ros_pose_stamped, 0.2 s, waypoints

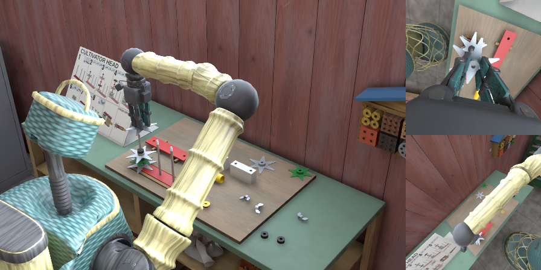R 580 227 207, 0 -1 -100, 100 -9 0, 21. Camera -588 -949 1194, 67 52 -54, 60 -80 -3
pose: {position: {x: 0.5795, y: 0.2272, z: 0.2065}, orientation: {x: 0.737, y: 0.676, z: -0.003, w: 0.002}}
gripper: {position: 0.0212}

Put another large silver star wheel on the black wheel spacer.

pose: {position: {x: 0.5711, y: 0.2346, z: 0.1973}, orientation: {x: 0.737, y: 0.675, z: -0.003, w: -0.002}}
gripper: {position: 0.0134}
